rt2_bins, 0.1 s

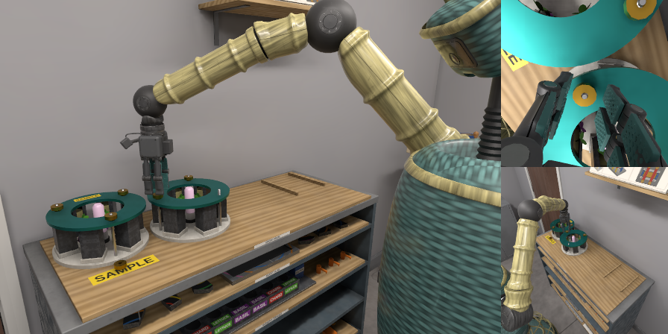R 801 94 1040, 0 0 -100, 54 -84 0, 39. Base. Camera 46 690 1362, 56 -78 -28, -81 -59 0

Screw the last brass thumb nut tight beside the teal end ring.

0 128 130 139 128 128 140 166 128 128 128
